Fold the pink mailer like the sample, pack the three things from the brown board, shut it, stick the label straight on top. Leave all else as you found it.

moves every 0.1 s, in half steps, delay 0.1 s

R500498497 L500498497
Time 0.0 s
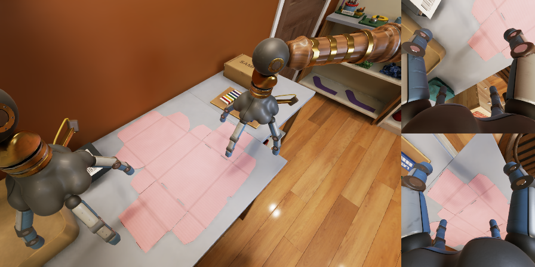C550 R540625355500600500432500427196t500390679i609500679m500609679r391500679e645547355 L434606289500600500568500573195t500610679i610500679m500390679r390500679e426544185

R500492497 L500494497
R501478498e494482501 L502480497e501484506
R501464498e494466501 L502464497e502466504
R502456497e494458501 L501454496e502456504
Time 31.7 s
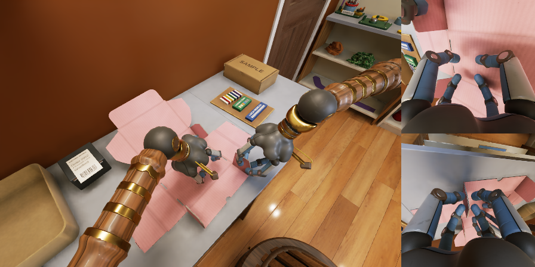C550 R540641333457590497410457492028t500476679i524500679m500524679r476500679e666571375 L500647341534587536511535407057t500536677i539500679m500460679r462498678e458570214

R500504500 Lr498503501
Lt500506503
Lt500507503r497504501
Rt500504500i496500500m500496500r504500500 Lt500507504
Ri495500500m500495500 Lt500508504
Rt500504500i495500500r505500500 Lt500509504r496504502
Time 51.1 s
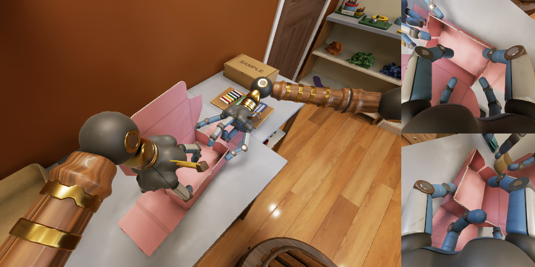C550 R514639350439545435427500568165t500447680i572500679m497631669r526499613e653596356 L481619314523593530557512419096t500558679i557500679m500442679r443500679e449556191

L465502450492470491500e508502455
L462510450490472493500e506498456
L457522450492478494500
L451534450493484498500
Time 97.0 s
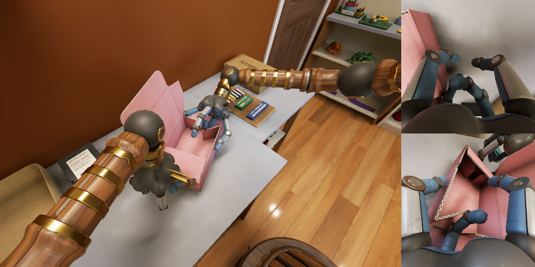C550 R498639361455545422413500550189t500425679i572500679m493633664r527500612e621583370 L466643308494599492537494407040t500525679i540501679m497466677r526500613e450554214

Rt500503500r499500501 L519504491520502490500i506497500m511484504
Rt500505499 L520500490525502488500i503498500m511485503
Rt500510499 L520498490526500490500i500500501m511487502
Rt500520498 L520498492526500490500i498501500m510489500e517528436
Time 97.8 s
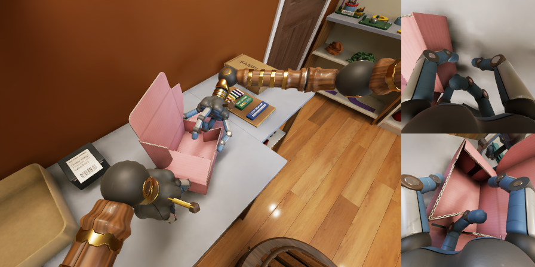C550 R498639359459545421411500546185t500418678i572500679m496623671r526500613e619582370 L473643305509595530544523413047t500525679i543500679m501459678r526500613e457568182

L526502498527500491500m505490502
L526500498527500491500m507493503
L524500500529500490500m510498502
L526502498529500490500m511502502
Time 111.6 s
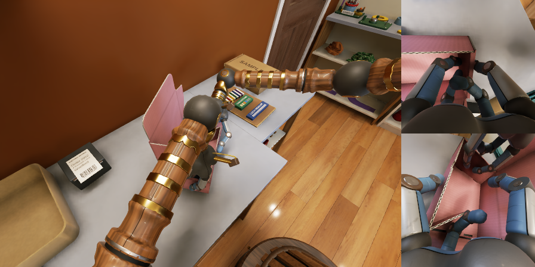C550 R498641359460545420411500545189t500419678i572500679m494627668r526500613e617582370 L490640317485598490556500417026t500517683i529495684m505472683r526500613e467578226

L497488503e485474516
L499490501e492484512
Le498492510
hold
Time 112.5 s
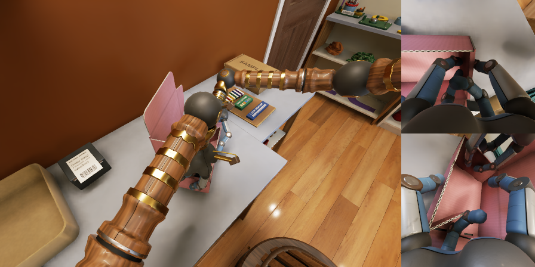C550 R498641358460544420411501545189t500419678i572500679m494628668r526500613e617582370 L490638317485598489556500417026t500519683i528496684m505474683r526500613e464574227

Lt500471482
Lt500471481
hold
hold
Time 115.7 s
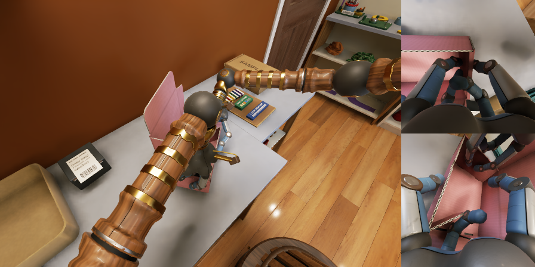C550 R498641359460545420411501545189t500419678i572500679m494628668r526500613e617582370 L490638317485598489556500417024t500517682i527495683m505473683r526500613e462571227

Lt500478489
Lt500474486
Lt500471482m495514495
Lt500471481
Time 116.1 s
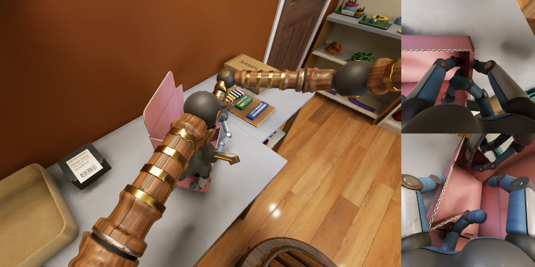C550 R498641358460545420411501545189t500419678i572500679m494628668r526500613e617582370 L490638317485598489556499417024t500518683i526496684m505474683r526500613e462571228

Lt500471481
hold
hold
Lt500486493
Lt500480489i484505493m495516493
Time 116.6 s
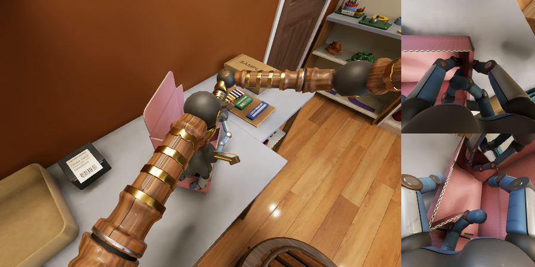C550 R498641359460545420411501545189t500419678i572500679m494628668r526500613e617582370 L490638317485598489556500417024t500517682i526495684m505473684r526500613e462571227

Lt500474485
Lt500471482m495514494
hold
Lt500471481
hold
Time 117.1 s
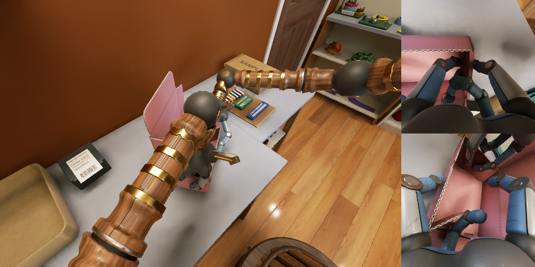C550 R498641359460545420411501545189t500419678i572500679m494628668r526500613e617582370 L490638317485598489556499417024t500518682i526496684m505474684r526500613e462571228

hold
hold
Rt500483498m500507495
Rt500477496
Rt500475495m501507495
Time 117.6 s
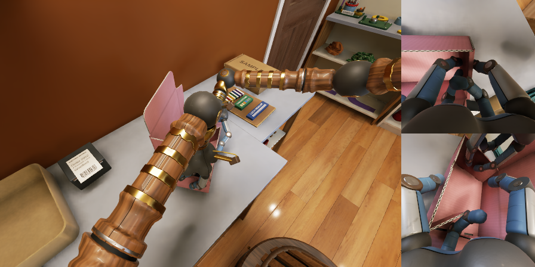C550 R498641359460545420411501545191t500418678i572500679m493629667r526500613e617582370 L490638317485598490556500417024t500517682i526495684m505474684r526500613e462571227

Rt500482496
Rt500495501m504502499
Rt500500503m505502499
Rt500501503m506502499
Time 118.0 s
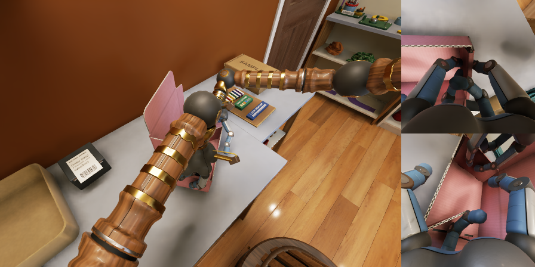C550 R498641358460545420410501545196t500392673i572500679m493635663r526500613e617582370 L490638317485598490556500417022t500516681i525496683m504474683r526500613e462571228

Rt500501501m505501500r501500500
Rm503500500
Rm499498501
Rm496495502
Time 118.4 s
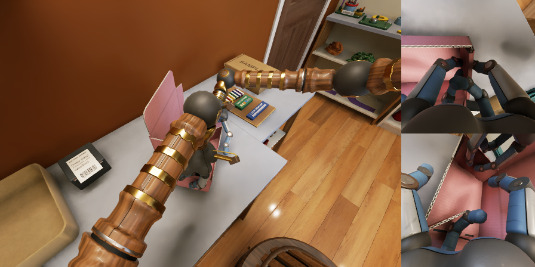C550 R498641358460545420411501545196t500394676i572500679m497637662r526500613e617582370 L490638317485598489556500417022t500516681i525496683m504474683r526500613e462571228

Rm494494503r499500500
Rm495493503
Rm498494503 L497500500501498499500
Rm503495503 L499504499509498498500
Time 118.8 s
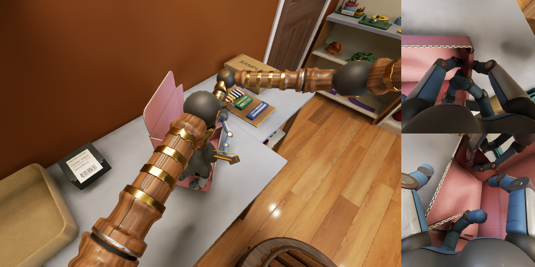C550 R498641358460545420411500545196t500394676i572500679m490632664r526500613e617582370 L490638317485598489556499417022t500515681i524496683m504474683r526500613e462571228

Rm508499503 L497506497513498496500
Rm510498503 L496506496514498495500
Rm510497504 L497506497514498495500
Rm508496504 L497508500516498496500
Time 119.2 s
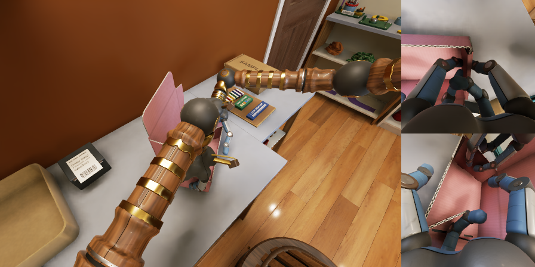C550 R498641358460545420411500545196t500394676i572500679m495634664r526500613e617582370 L490639317487599497556505418021t500514680i524496682m503474683r526500613e462574221

Rm503496504 L497506500516500496500
Rm497494505 L496506498516500496500
Rm490491505 L499504499511498498500
Rm490491505
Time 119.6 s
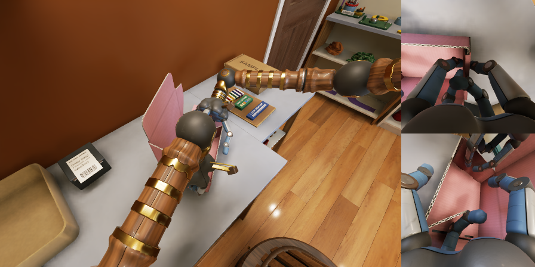C550 R498641359460545420411500545196t500394676i572500679m499636663r526500613e617582370 L490641317490599508556512418019t500513680i523496682m503474683r526500613e463577212

Rm490493502
Rm495495501 L497498503501500499500
Rm503497501
Rm510499501
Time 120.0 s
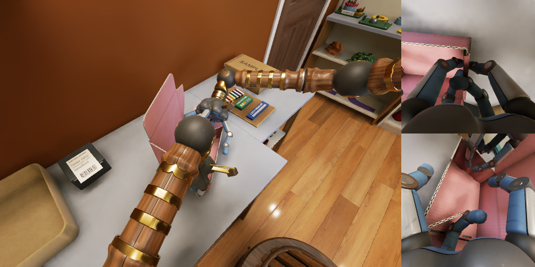C550 R498641359460545420411500545196t500394676i572500679m486632664r526500613e617582370 L489641317490599510557514419018t500512679i522496682m503474683r526500613e463578211

Rm510501501
Rm510502500r501500500 Lt500496500i485504493
Rm510501501 Lt500495499i485505492m497516493
Rm508500502 Lt500492498m497515493
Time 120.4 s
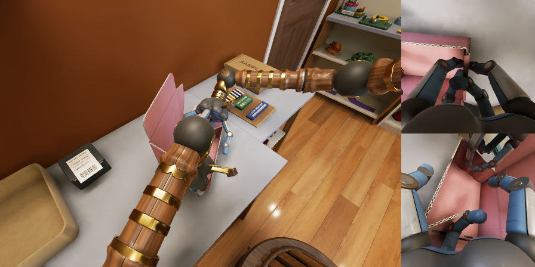C550 R498641359460545420411500545196t500394676i572500679m495633664r526500613e617582370 L489641317491599510557514419018t500512680i522496682m503475683r526500613e463578210

Rm503499502 Lt500485494i487504494m496511495
Rm495495504r499500500 Lt500480490m495508496
Rm490490506 Lt500477485i490505495
Rm490488507r499500501 L500498503t500479486m495508497
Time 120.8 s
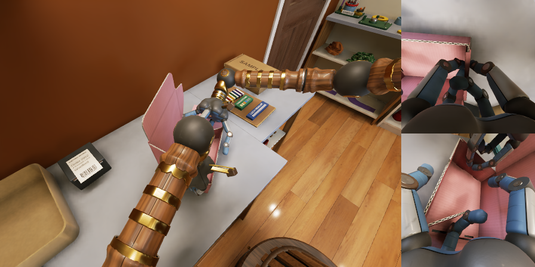C550 R498641358460545420411500545196t500394676i572500679m499638662r526500613e617582370 L489641316491599510557513419014t500514682i517498680m502480681r526500613e463578211

Rm489488506
Rm494489505
Rm501491505
Rm510495504
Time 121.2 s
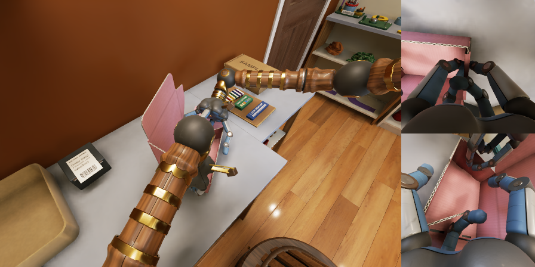C550 R498641359460545420411500545196t500394676i572500679m485631665r526500613e617582370 L490641317491599510557513419014t500513681i517497680m502480682r526500613e463578211

Rm510500502
Rm510504499
Rm510505498 L497498503499500501500t500494496i494504497m496507497
Rm508505498r501500500 L497500506494500503500t500493495
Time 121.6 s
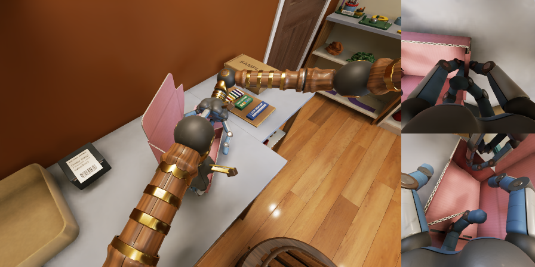C550 R498641359460545420411500545196t500394676i572500679m494633664r526500613e617582370 L489641317491599510557513419014t500513681i517497680m502480682r526500613e463578211

Rm504501500 L497502506491500502500t500491495
Rm497496503 L497502506489500502500t500488493i493502497m496505498
Rm490491505 L497502506489500502500t500488494m496504498
Rr499500500 L495502507489502502500
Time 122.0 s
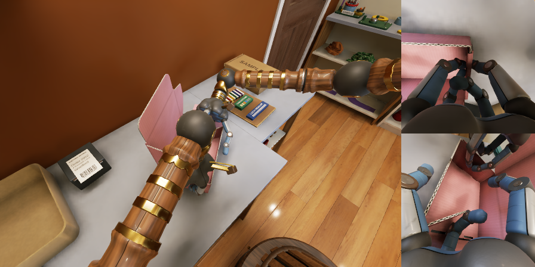C550 R498641358460545420411500545196t500394676i572500679m500639661r526500613e617582370 L489642317489599503556509417015t500516681i517499679m502482681r526500613e463576216

L495502507489502502500
L495504507490500504500e497482538
L494506505490500504500
L494508505489500502500
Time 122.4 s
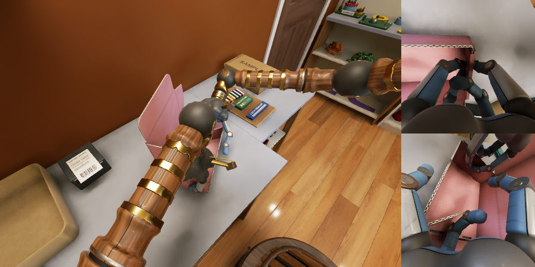C550 R498641358460545420411500545196t500394676i572500679m490635663r526500613e617582370 L489642318487599495555503416014t500516682i516499679m501483681r526500613e463573223

L494508508489500502500
L493510507487502504500
L493512507488502505500
L491512508490500504500e500478538
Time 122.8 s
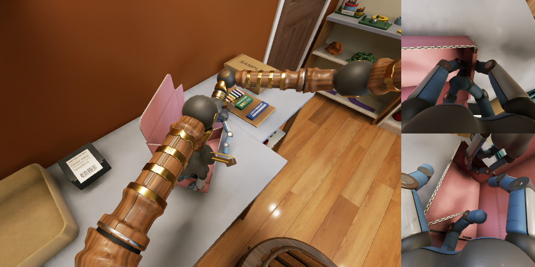C550 R498641358460545420411500545196t500394676i572500679m490635663r526500613e617582370 L488643318485598485553496415014t500517682i515499679m501484680r526500613e463571231

L493512507491500502500e497478532
Le501490518
Lt500491496
Lt500490496
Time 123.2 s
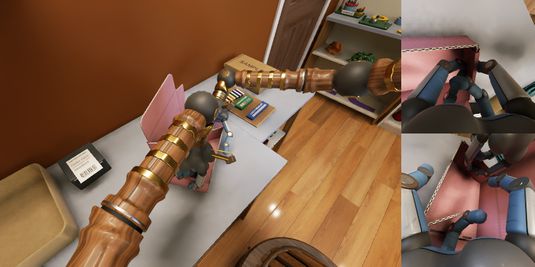C550 R498641359460545420411500545196t500394676i572500679m489635663r526500613e617582370 L488643319483596479552491415014t500518682i515499679m501485679r526500613e463568236

Lt500489495
Lt500488494i493502497m498507497
hold
Lm498506497
hold
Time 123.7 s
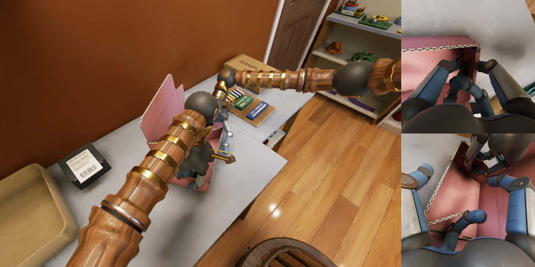C550 R498641359460545420411500545196t500394676i572500679m489635663r526500613e617582370 L488643319483596480552492415013t500519683i514499679m501486679r526500613e463567236

Lt500488494
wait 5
L497512500
Rr501500500 L497516500
L497520500
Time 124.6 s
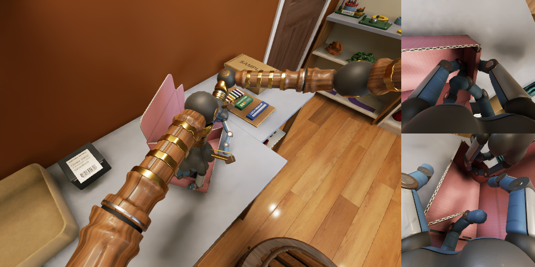C550 R498641359460545420411500545196t500394676i572500679m489635663r526500613e617582370 L488643319483596480553492415013t500519683i514499679m501487678r526500613e463568236

Rr501499500 L497524500
L497524500
Rr499500500 L499522499
L499526499t500490496r500500502
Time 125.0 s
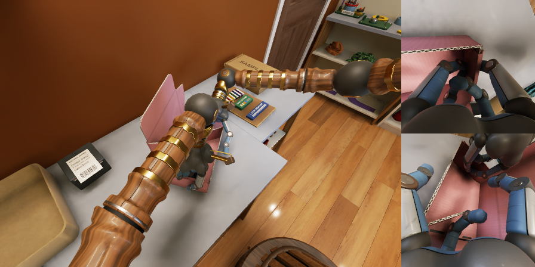C550 R498641359460545420411500545196t500394676i572500679m489635663r526500613e617582370 L487645319482596479553492415013t500519682i513499679m502487678r526500612e464568236

L499528499m498503499r499500504
L499528499t500490496i497501499r498500506
L500530497t500490496m499502499r498500506
L500530497
